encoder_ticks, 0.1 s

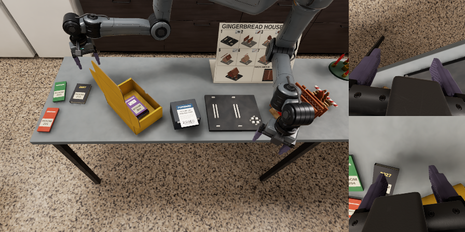R joints 2 2 45 101 1 -104 80, 328 -529 976, 0 1 -100, -82 58 0, 78. L joints -21 -2 17 122 19 -102 -35, 283 366 976, 0 0 -100, 0 -100 0, 94. Torso joints 627. Base. Camera 775 211 1678, -48 -26 -83, -52 85 3
2069,2067,2555,3195,2055,869,2960,78,1814,2023,2242,3437,2264,883,1646,94,627,0,0,2048

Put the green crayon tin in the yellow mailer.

2128,2120,2502,3116,2082,876,3017,78,1814,2024,2242,3436,2264,883,1646,94,627,0,0,2048
